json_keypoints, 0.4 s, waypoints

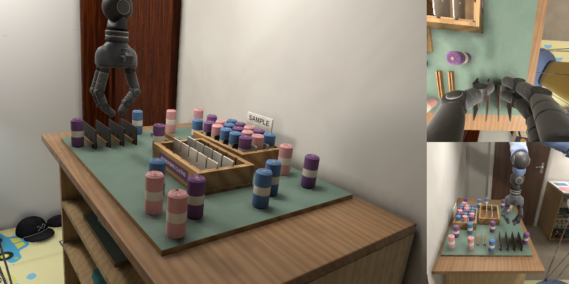R 507 91 132, -1 -1 -100, -95 -31 2, 13, tips 0 -19 177, 15 17 178, -15 18 178. Base. Camera 479 -918 339, 29 92 -28, 96 -28 8
{"arm": {"points": [508.2, 92.6, 252.4, 522.7, 96.1, 132.1, 490.9, 85.8, 132.7], "thumb": [0.0, -18.6, 176.8], "index": [15.2, 17.2, 178.4], "middle": [-15.2, 17.5, 178.1]}, "base": [0.0, 0.0, 0.000]}

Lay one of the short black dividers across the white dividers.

{"arm": {"points": [418.2, 196.1, 239.6, 434.1, 200.2, 119.5, 402.0, 189.4, 119.7], "thumb": [0.0, -19.5, 176.8], "index": [15.2, 17.3, 178.3], "middle": [-15.2, 17.7, 178.0]}, "base": [0.0, -0.1, 0.000]}
